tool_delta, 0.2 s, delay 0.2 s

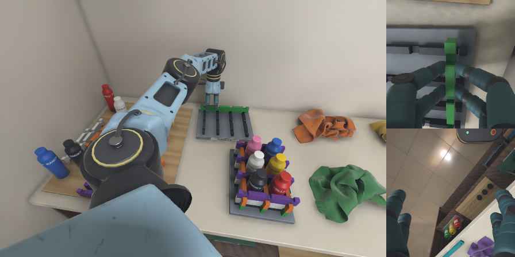R 421 289 -182, 0 100 0, -47 0 88, 112, tips 19 -66 131, 19 66 131, -19 66 131, -19 -66 131. L 85 505 660, 1 100 -9, 9 9 99, 5, tips 19 10 129, 19 -11 130, -19 -10 130, -19 11 130. Base. Head 62 45. Camera 1452, 0 70 71, 100 0 0

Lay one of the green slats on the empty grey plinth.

R500500500500500500500 L499502519500500500495t500474484i500541467m500540467r500459467 B500500500
